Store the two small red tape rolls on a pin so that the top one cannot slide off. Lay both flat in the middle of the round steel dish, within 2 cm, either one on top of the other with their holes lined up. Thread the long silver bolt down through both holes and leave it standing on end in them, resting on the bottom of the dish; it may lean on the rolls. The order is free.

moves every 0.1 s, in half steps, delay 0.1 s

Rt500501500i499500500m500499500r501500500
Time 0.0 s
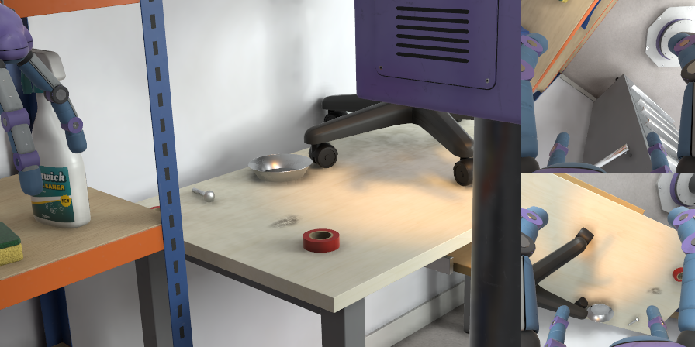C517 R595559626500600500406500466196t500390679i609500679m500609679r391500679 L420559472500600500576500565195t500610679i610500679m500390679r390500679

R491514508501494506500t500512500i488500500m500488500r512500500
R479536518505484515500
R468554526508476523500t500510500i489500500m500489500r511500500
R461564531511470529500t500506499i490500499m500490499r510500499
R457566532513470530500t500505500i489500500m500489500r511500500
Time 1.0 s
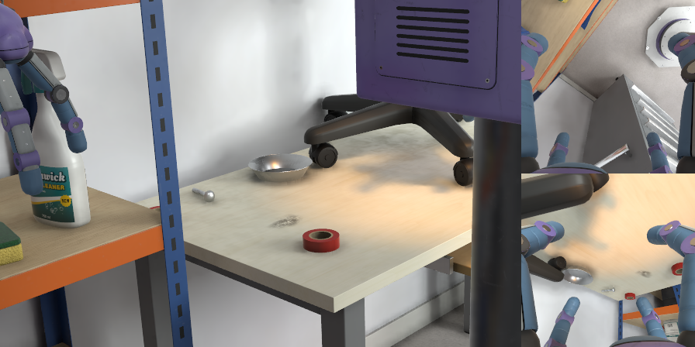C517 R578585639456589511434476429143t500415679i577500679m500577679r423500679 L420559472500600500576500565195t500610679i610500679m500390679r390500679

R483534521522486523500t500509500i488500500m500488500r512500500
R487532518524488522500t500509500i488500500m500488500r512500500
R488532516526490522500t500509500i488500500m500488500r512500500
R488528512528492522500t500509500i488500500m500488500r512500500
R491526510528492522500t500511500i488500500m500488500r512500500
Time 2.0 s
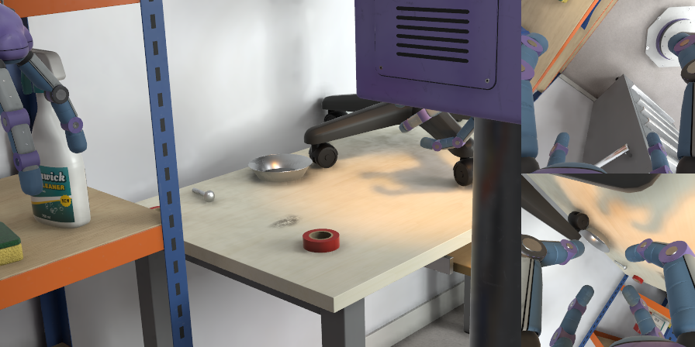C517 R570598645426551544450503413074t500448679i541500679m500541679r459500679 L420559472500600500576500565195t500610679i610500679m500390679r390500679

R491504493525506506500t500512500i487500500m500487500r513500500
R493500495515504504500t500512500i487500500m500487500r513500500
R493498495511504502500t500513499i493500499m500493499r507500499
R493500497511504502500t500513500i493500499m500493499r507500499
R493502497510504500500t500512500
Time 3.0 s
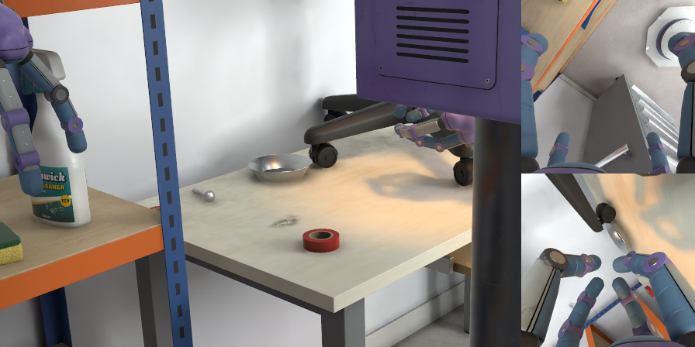C517 R565597644431532565442528424019t500478676i517500675m500517675r483500675 L420559472500600500576500565195t500610679i610500679m500390679r390500679

R474502502528518485500t500500501i499500500m500499500r501500500
R471500509527518481500t500495504i511500506m500511506r489500506
R464498514525518478500
R454498518520518472500t500499501
R447498523517518469500
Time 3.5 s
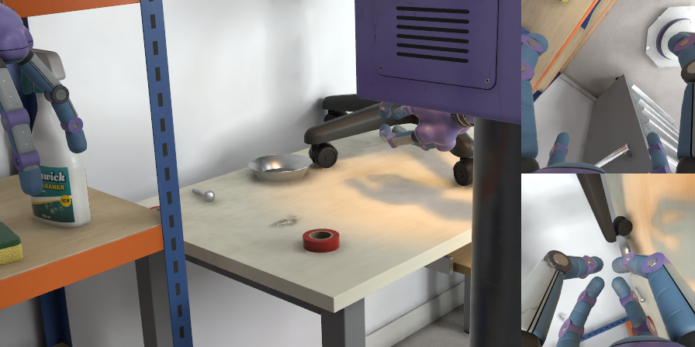C517 R557597647448527581438554443027t500477679i523500679m500523679r477500679 L420559472500600500576500565195t500610679i610500679m500390679r390500679

R438496527512516464500
R426496531507514456500
R413494535500510449500
R401492537495504444500
R396492535488498441500
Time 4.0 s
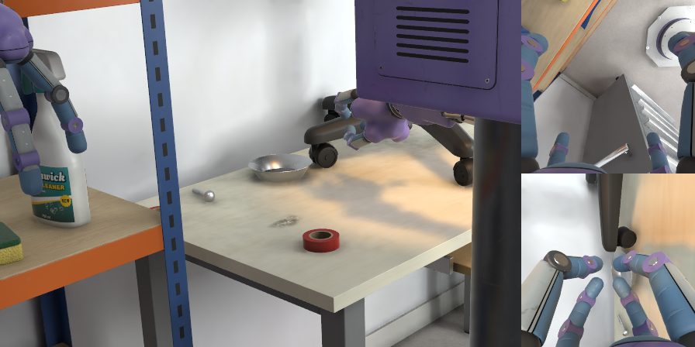C517 R537597656470539587461578451028t500476679i523500679m500523679r477500679 L420559472500600500576500565195t500610679i610500679m500390679r390500679

R398494531482494440500
R401496525480492440500
R408502517476488441500
R416514510474484443500
R425532502470482444500
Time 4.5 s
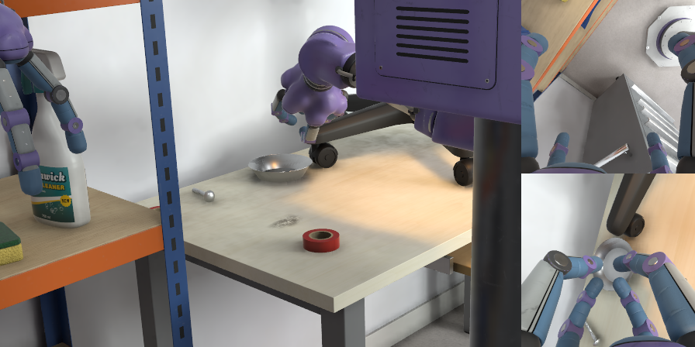C517 R512598661491565575509576436028t500476679i523500679m500523679r477500679 L420559472500600500576500565195t500610679i610500679m500390679r390500679

R436552494471480446500
R449564484472480452500
R462570478472480456500
R474560476476484465500
R485544480482488475500
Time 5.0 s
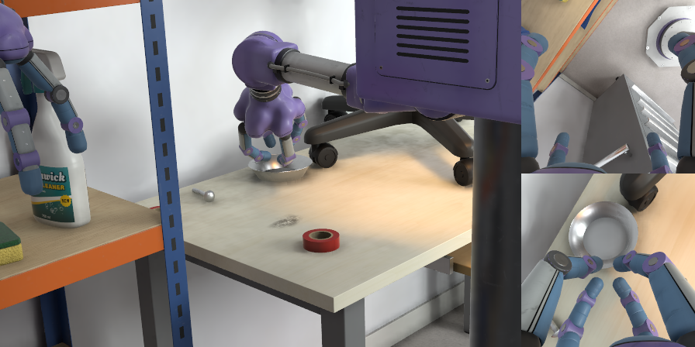C517 R500614657511581557549546426028t500476679i523500679m500523679r477500679 L420559472500600500576500565195t500610679i610500679m500390679r390500679

R496524487490492487500
R499508496
hold
hold
hold
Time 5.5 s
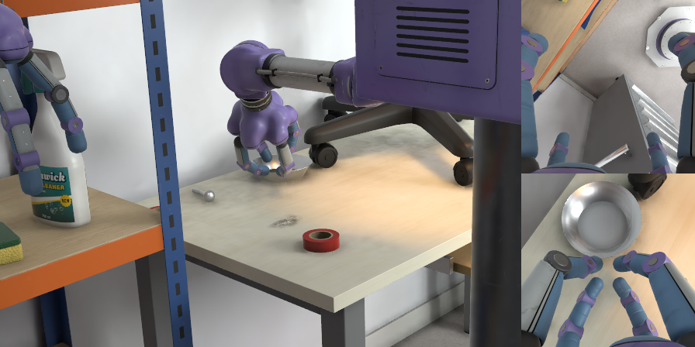C517 R500617655514583554554540426028t500476679i523500679m500523679r477500679 L420559472500600500576500565195t500610679i610500679m500390679r390500679

R496508515502500500500
R493514532
R494518536502502500500
R495518529502502500500
R497520521
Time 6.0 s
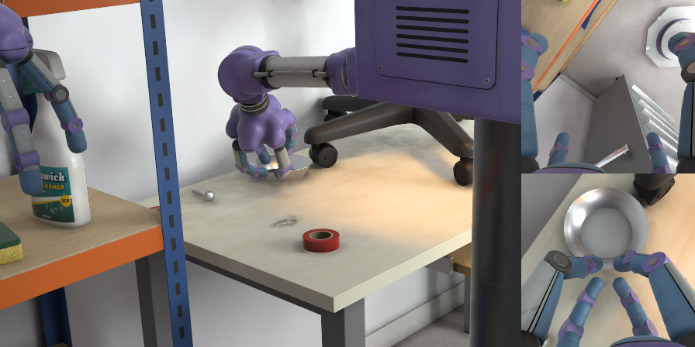C517 R499621661515582555553540426028t500476679i523500679m500523679r477500679 L420559472500600500576500565195t500610679i610500679m500390679r390500679

R501520516
R503520506
R499516496
R495510481
R493504469
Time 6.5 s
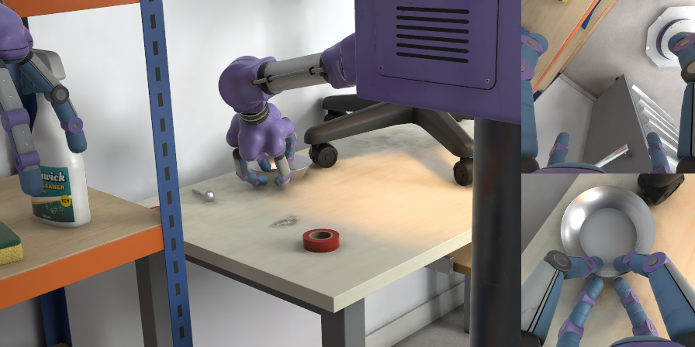C517 R498625662515582555553541426028t500476679i524500679m500523679r477500679 L420559472500600500576500565195t500610679i610500679m500390679r390500679

R492502463
R492502465i500501500
R496502476
hold
R500498500
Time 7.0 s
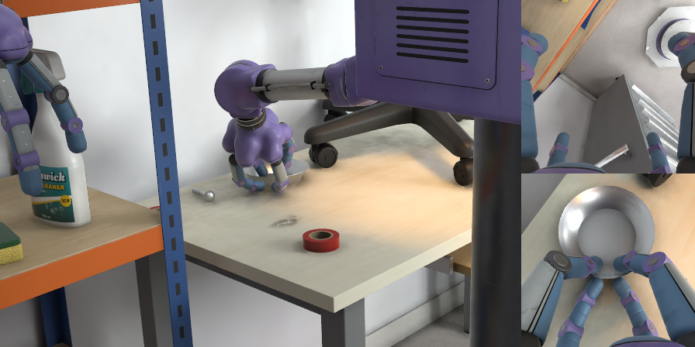C517 R497625655515582555553541426028t500476679i524500679m500523679r477500679 L420559472500600500576500565195t500610679i610500679m500390679r390500679

hold
hold
R496482490t500488500i512500500m500512500r488500500
R494460479t500478500i524500500m500524500r476500500
R493442471499508506500t500469500i534500500m500534500r466500500
R495436472498520512500t500470500i532500500m500532500r468500500
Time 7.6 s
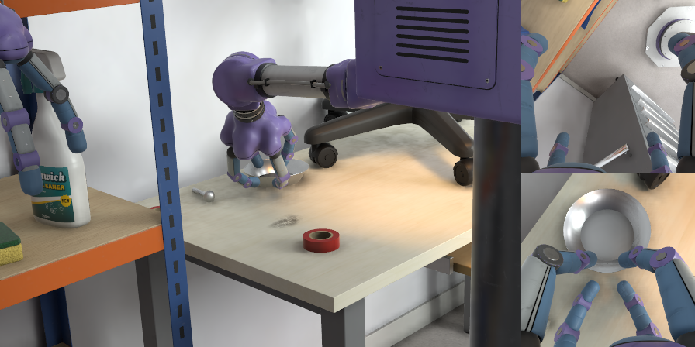C517 R496618651514582555551541425068t500455679i543500679m500543679r457500679 L420559472500600500576500565195t500610679i610500679m500390679r390500679

R499448472493534521500r478500500
R501468467490546528500
R503482467491554532500
R502490465489556532500t500499500
R506500463489556532500
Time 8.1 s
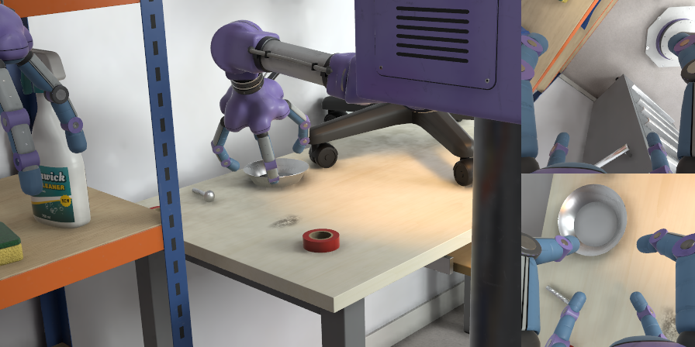C517 R496610642512589544506543410109t500436679i564500679m500564679r435500679 L420559472500600500576500565195t500610679i610500679m500390679r390500679

R508508464487556531500
R510514464486556529500
R510514464484556527500
R510516462484556525500
R510512462484558525500
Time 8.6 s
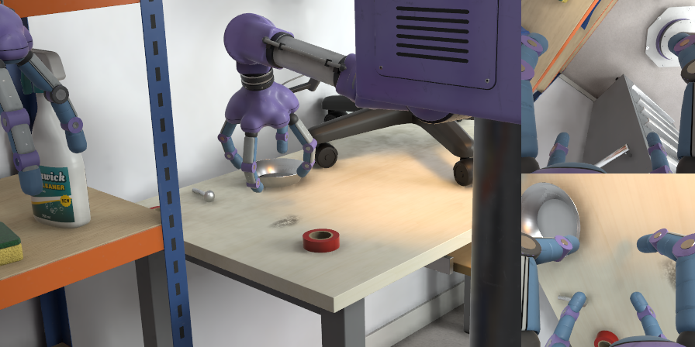C517 R498613632506596528451527417110t500436679i565500679m500564679r435500679 L420559472500600500576500565195t500610679i610500679m500390679r390500679

R510510462482558523500
R510506462481558521500
R508502462481558519500
R508504460481558517500
R508502460481558517500
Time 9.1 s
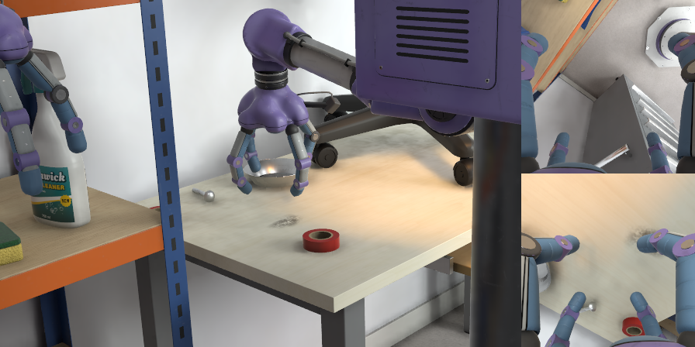C517 R500614621497599512412503453110t500436679i565500679m500564679r435500679 L420559472500600500576500565195t500610679i610500679m500390679r390500679

R508502460480558515500
R508500460480560513500
R510500460478560514500
R512500462478560512500
R512500462478558512500
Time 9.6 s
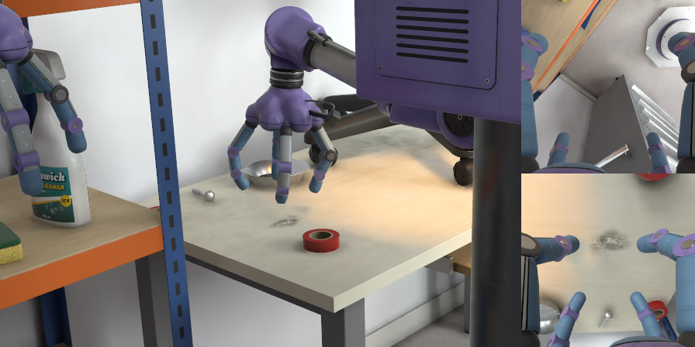C517 R503614609486599499401487507110t500435679i565500679m500564679r435500679 L420559472500600500576500565195t500610679i610500679m500390679r390500679

R510498462477558510500
R510496462477558510500
R510494462475558510500
R512492462473558509500
R512490464473558507500
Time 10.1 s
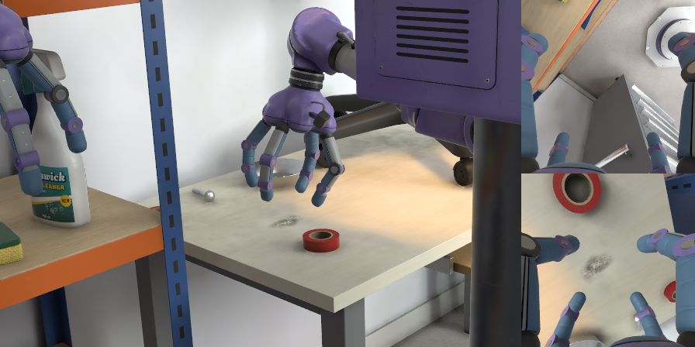C517 R505613599474596489421485560110t500435679i565500679m500564679r435500679 L420559472500600500576500565195t500610679i610500679m500390679r390500679

R512488464473558507500
R512488462473558507500
R514490461470556505500
R514492461468556505500
R516494461468554503500
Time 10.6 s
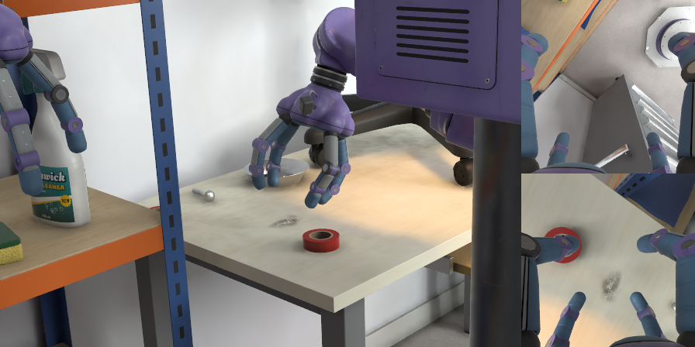C517 R508610588461591482463502593110t500435679i565500679m500564679r435500679 L420559472500600500576500565195t500610679i610500679m500390679r390500679

R516496461466554504500
R516498461464552502500
R516498461464552502500
R516498463466548502500
R513498469472538501500
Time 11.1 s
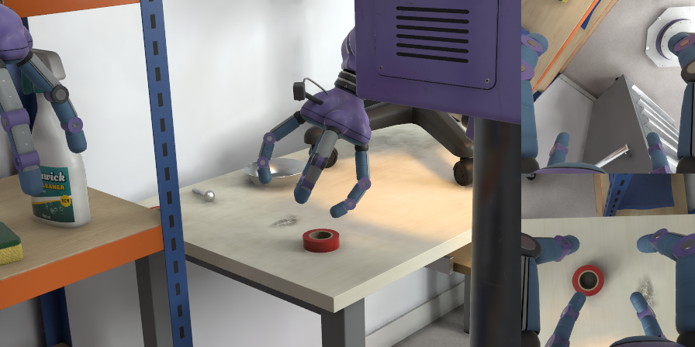C517 R512608578450583477510532594110t500435679i565500679m500564679r435500679 L420559472500600500576500565195t500610679i610500679m500390679r390500679

R509500480478526500500
R504500489488514500500
R501500496
hold
hold
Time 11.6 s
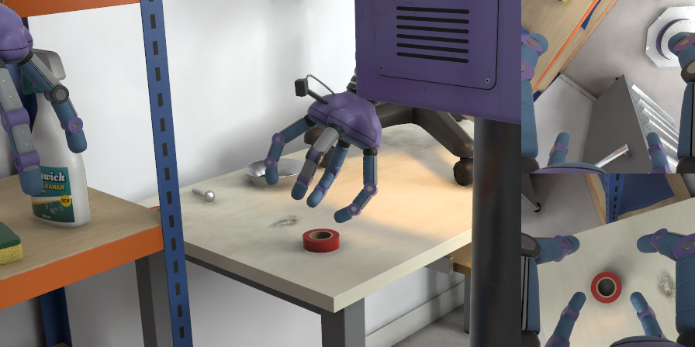C517 R513608575447581475522541588110t500435679i565500679m500564679r435500679 L420559472500600500576500565195t500610679i610500679m500390679r390500679

R498522498
R495542495
R495548493
R497542496
R500538498500500500500
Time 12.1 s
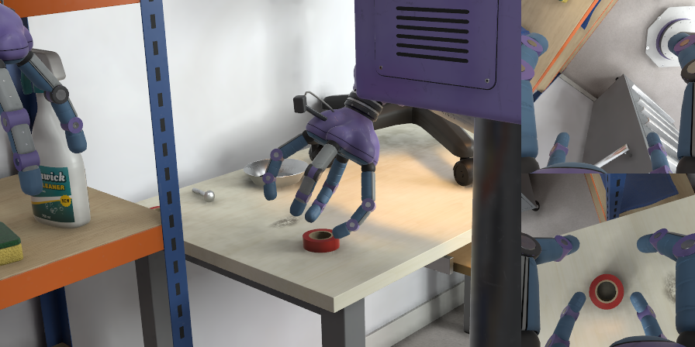C517 R512617574447581475521541588110t500435679i565500679m500564679r435500679 L420559472500600500576500565195t500610679i610500679m500390679r390500679

R500530500
R502518500
hold
R500500500
hold
Rm500501500
Rt500512500i488500500m500488500r512500500
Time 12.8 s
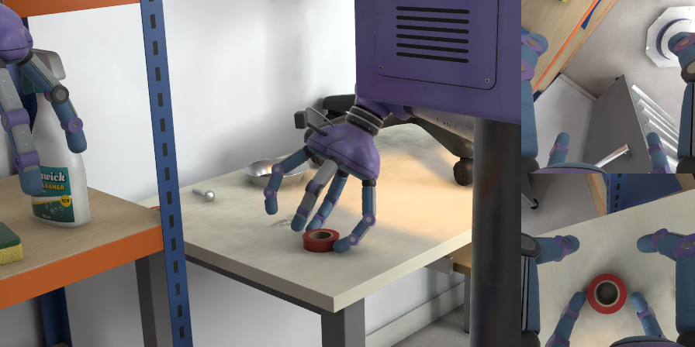C517 R512621574447581475521542588109t500435679i565500679m500564679r436500679 L420559472500600500576500565195t500610679i610500679m500390679r390500679

hold
Rt500502500i498500500m500498500r502500500
Rt500505498i492500498m500492498r508500498
Rt500503499i497500499m500497499r504500499
Rt500509498i490500498m500490498r510500498
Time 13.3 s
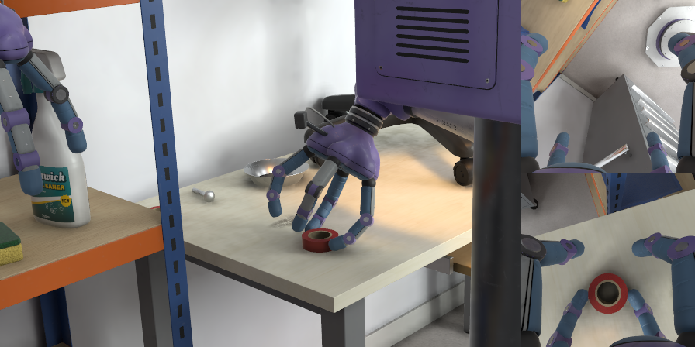C517 R512621574447581475521542588087t500447678i553500678m501554678r446499678 L420559472500600500576500565195t500610679i610500679m500390679r390500679

Rt500510498i488500497m499487497r513501497
Rt500509498i487500497m499485497r514501497
Rt500496502i505500502m498501501r499503501
Ri509500503m496504502r496505502
R500488500m494505502
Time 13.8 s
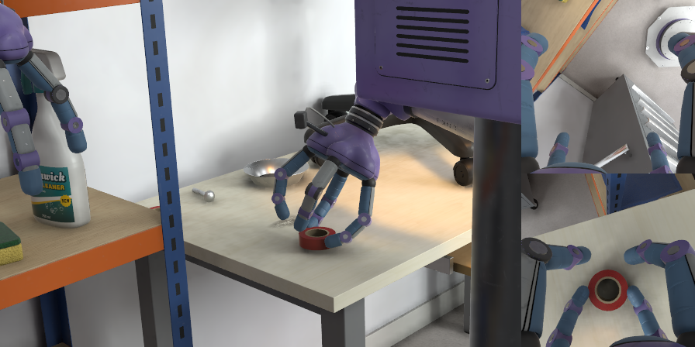C517 R512621574447581475521542588082t500450678i548500678m502552679r448498679 L420559472500600500576500565195t500610679i610500679m500390679r390500679

R502466502m495502501r498504501
R498448512498504502500r500503500
R491442532499512504500m498499500
R473454557497522509500m499498499r502502499
R451478585498536512500m499497499r503501499
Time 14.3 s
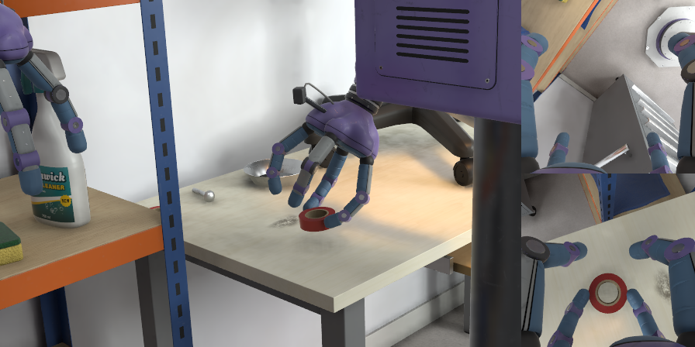C517 R510610580442579479527543586088t500448679i552500679m499555680r445501680 L420559472500600500576500565195t500610679i610500679m500390679r390500679

R440498603498544514500m499496499r504501499
R441502611501548516500m499496499
R448502614503552516500m499495499r504501499
R457502619504554513500r505501499
R467500621506552511500m499495499r505501499
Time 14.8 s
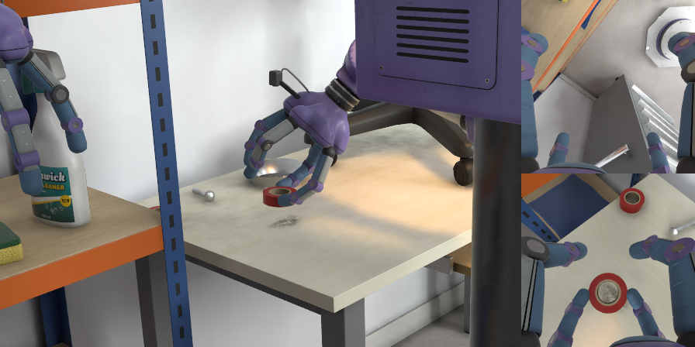C517 R495609610429571506555549567086t500448679i552500679m500554679r446500679 L420559472500600500576500565195t500610679i610500679m500390679r390500679

R476498624505552507500r505501499
R486500624503552504500m499495498r505501499
R492502625502550500500
R503502627499550494500r505502499
R509504628494550491500
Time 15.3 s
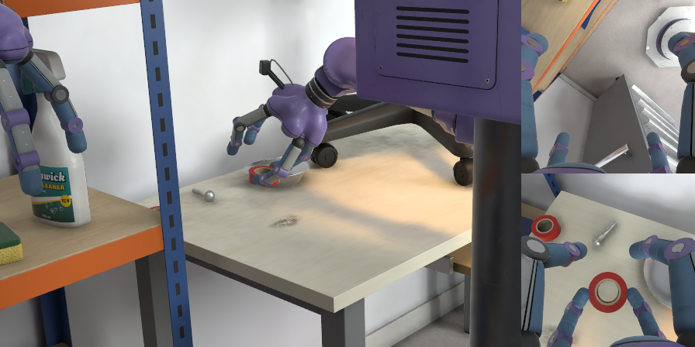C517 R492609644438570535578550537085t500448679i552500679m501552678r447499679 L420559472500600500576500565195t500610679i610500679m500390679r390500679

R514504621489548486500m497496499
R521506612483546481500r505503499
R524502595481542481500m497496500
R524498571483534483500
R521498543489524486500r505503498
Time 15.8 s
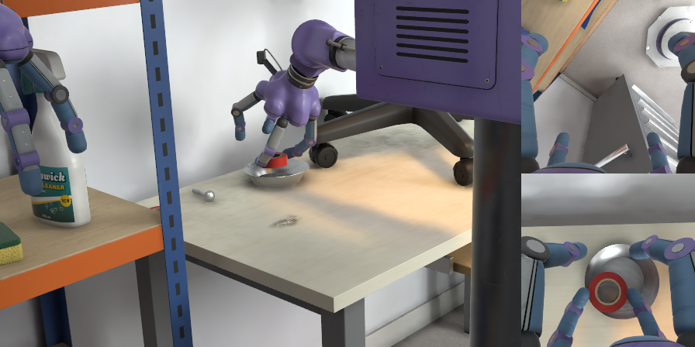C517 R497610672463583543591541498085t500448679i552500679m501553679r447499679 L420559472500600500576500565195t500610679i610500679m500390679r390500679

R511498518494514491500m496496499
Rr505504498
Rr505504499
Rm496495499
hold
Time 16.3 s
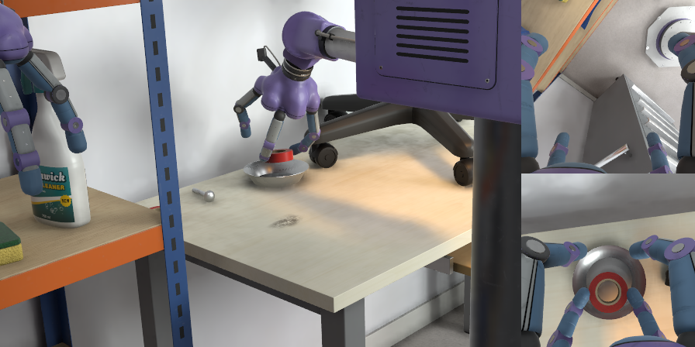C517 R499610674469585543592538492086t500448679i552500679m501553679r448499678 L420559472500600500576500565195t500610679i610500679m500390679r390500679

R500502502
R494514511
R487526522m496494499r505504499
R487534518
R493536509
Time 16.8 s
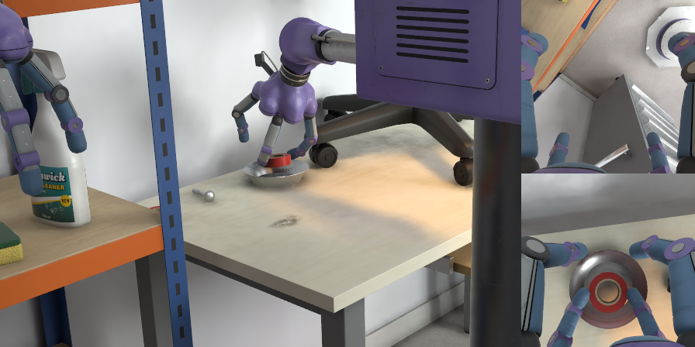C517 R497615677469585543592537492085t500448679i552500679m500553679r448499678 L420559472500600500576500565195t500610679i610500679m500390679r390500679

R498532502r505505500
R500522500
R500514498m495494498
hold
R500504500
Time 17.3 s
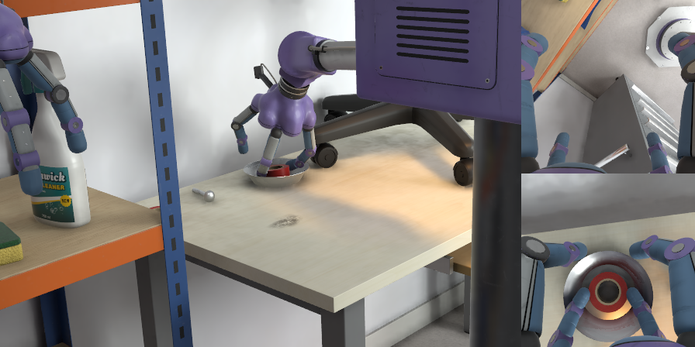C517 R497620677469585543592537492085t500448679i552500679m501552679r447500680 L420559472500600500576500565195t500610679i610500679m500390679r390500679

Rr506505498
hold
Rt500490499i510500500m495505499r496505498
Rt500490499m495507499r494505498
Rt500492500m495508499r492504499
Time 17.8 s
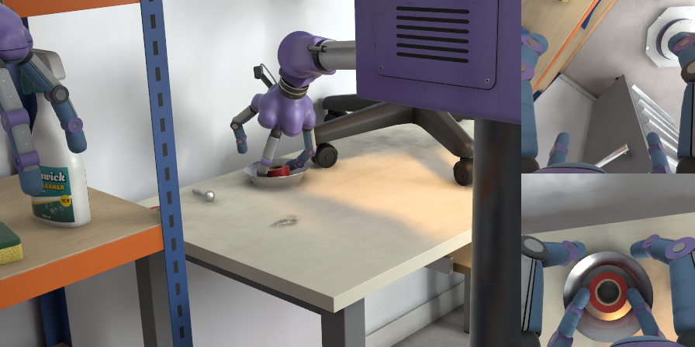C517 R497619678469585543592538492095t500441678i558500679m498555678r445502678 L420559472500600500576500565195t500610679i610500679m500390679r390500679

Rm497507500r492502499
Rm499507500r492501500
Rm500507500r492500500
R502496498m501508501r492499501
R502476498m502508501r492498501
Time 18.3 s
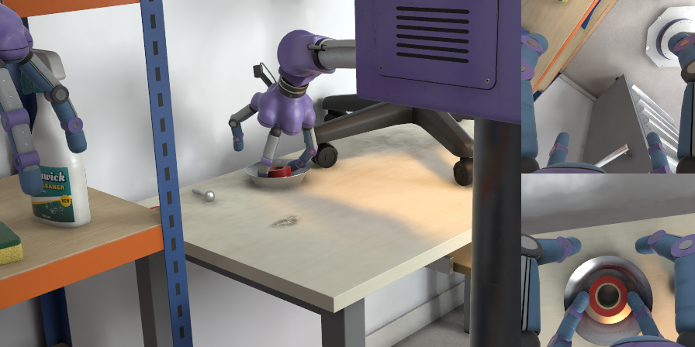C517 R497619678469585542592537492103t500438679i562500679m496560678r440504678 L420559472500600500576500565195t500610679i610500679m500390679r390500679

R495454493502498502500m503507501r493497501
R480442479502492502500m503500501r500497501
R458454456502486502500m502497500r503498500
R428480435503478504500r504499500
R408500420503474504500
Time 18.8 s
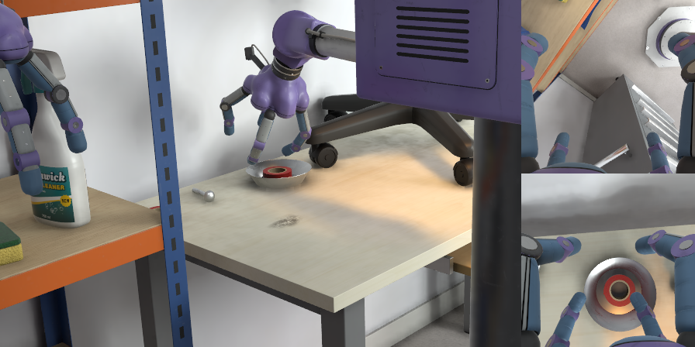C517 R488608669464584541592539502106t500438679i562500679m499563679r437500679 L420559472500600500576500565195t500610679i610500679m500390679r390500679

R403506415503472504500
R406504412503470506500
R410504410503470506500
R410502410505472505500
R412500407505472507500
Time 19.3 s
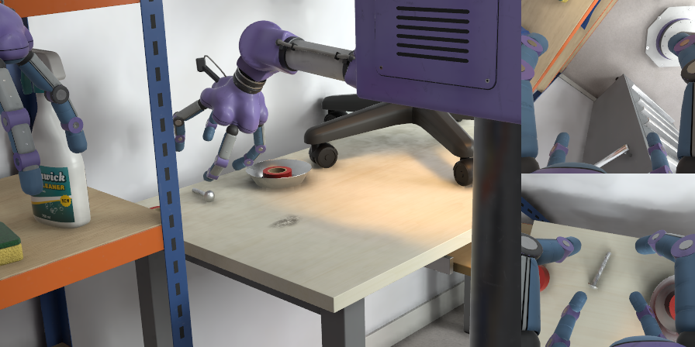C517 R463609645451581533587542527105t500438679i562500679m500563679r438500679 L420559472500600500576500565195t500610679i610500679m500390679r390500679

R415500405503472508500
R419498404503472506500
R429496414503476506500
R446498432503482506500
R466498457503488504500
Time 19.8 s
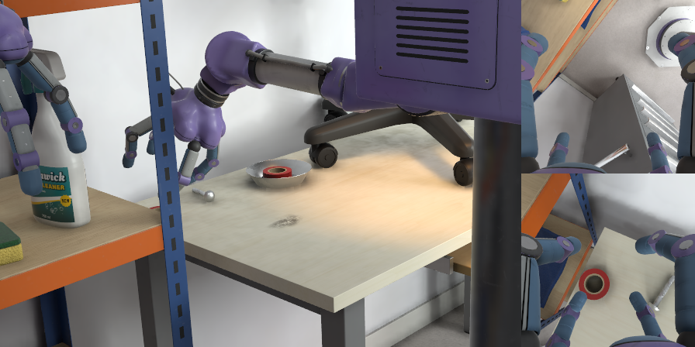C517 R443609622441577524576545547105t500438679i562500679m500563679r438500679 L420559472500600500576500565195t500610679i610500679m500390679r390500679

R485498480
hold
hold
R496522503498498500500t500497500i503500500m500502500r498500500
R492540503496498501500
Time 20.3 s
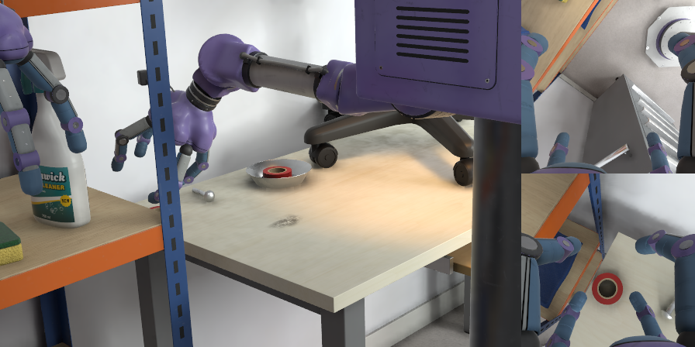C517 R441610619440577522575545549106t500438679i562500679m500563679r437500679 L420559472500600500576500565195t500610679i610500679m500390679r390500679

R492546503
R496540501
R498534500r499500500
R500528502
R500518500
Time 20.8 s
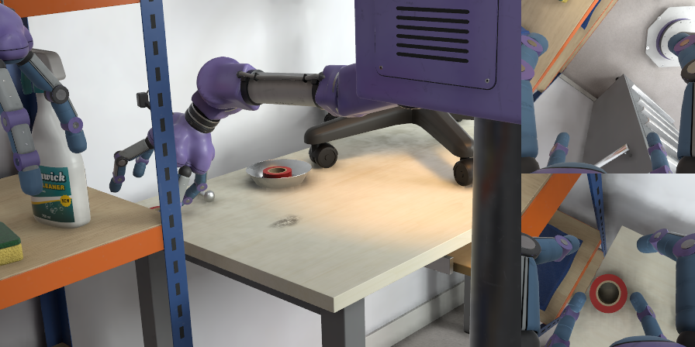C517 R440620620439577521574546549110t500435679i564500679m500564679r436500679 L420559472500600500576500565195t500610679i610500679m500390679r390500679

hold
hold
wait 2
Rt500506500i494500500m500495500r506500500
Rt500512500i488500500m500488500r512500500
Rt500508500i493500500m500493500r507500500
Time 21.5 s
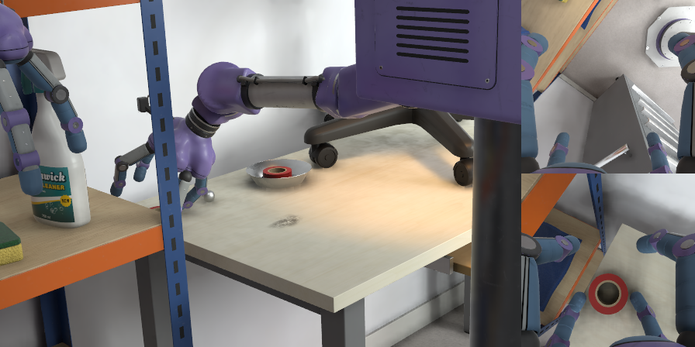C517 R440621620439577521574546549100t500441679i560500679m500560679r440500679 L420559472500600500576500565195t500610679i610500679m500390679r390500679

Rt500504499i494500499m500494499r505500499
Rt500503500i496500500m500496500r504500500
Rt500504499i495500499m500495499r505500499
Rt500508498i491500498m500490498r510500498
Rt500510497i487500496m499486496r514500496
